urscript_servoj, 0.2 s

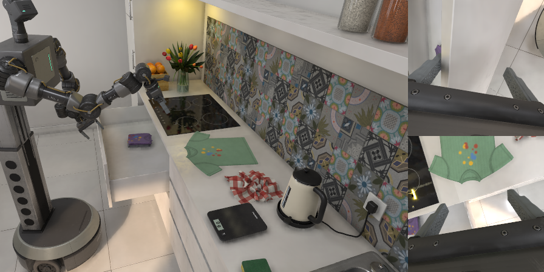R joints 60 -8 2 70 -9 -101 1, 768 -166 681, 49 11 -87, 21 -98 0, 110. L joints 1 38 -91 114 84 -60 -62, 256 280 260, 51 16 -85, -81 -25 -53, 110. Torso joints 902. Base. Camera 854 -1577 1323, 7 86 -50, 100 -5 6
servoj([1.0559, -0.1370, 0.0353, 1.2160, -0.1580, -1.7593, 0.0163]) # right
rq_move(0) # right
servoj([0.0157, 0.6705, -1.5859, 1.9817, 1.4645, -1.0411, -1.0827]) # left
rq_move(0) # left
set_torso([0.902])
set_base([0.000, 0.000, 0.0000])

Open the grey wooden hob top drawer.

servoj([1.0563, -0.1373, 0.0355, 1.2196, -0.1580, -1.7626, 0.0164]) # right
servoj([-0.0259, 0.6626, -1.5458, 1.9949, 1.4649, -1.0297, -1.1159]) # left
set_base([0.000, 0.000, -0.0001])
